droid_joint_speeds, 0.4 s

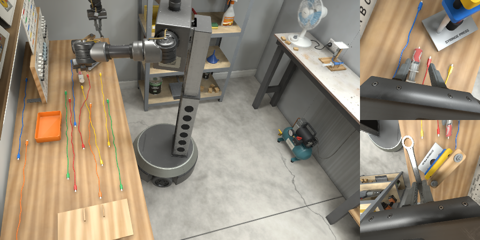R joints 114 28 -115 103 -72 17 47, 528 -225 1111, 0 0 -100, 89 45 0, 13. L joints 85 9 -114 80 -38 -7 -84, 602 -12 924, 24 -39 -89, -89 -45 -4, 46. Torso joints 839. Base. Camera 42 1392 2050, -6 -68 -73, -99 -4 12

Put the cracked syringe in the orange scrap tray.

[0.00, 0.00, 0.00, 0.00, 0.00, 0.00, 0.00, 0.94, 0.03, -0.07, -0.04, -0.22, -0.16, 0.26, -0.05, 0.58, 0.000, 0.000, 0.000, 0.000]
